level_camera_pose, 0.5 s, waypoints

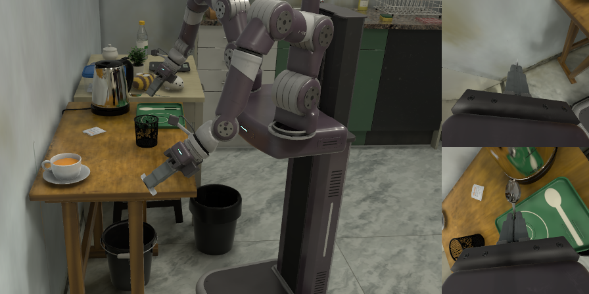R -248 656 1942, -57 80 -16, 19 33 92, 6. L -143 599 1103, -77 61 -15, 27 54 80, 0. Base. Camera 1512, 2 41 91, 100 -4 0
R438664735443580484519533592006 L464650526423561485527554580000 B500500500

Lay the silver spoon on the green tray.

R445674756439579491486501599000 L464650526423561484527554580000 B501501500
